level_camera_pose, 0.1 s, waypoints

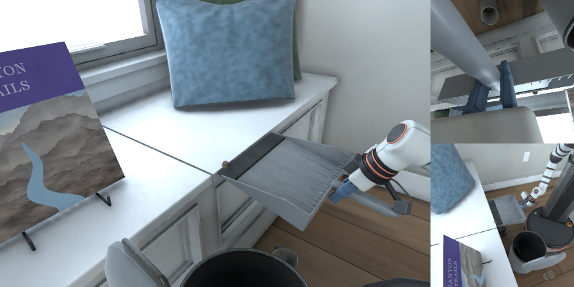R 260 452 511, -39 86 32, -64 0 -77, 24. Camera 925, -3 50 87, 100 5 0
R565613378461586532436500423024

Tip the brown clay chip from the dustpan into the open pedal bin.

R564613378462586533436501423000
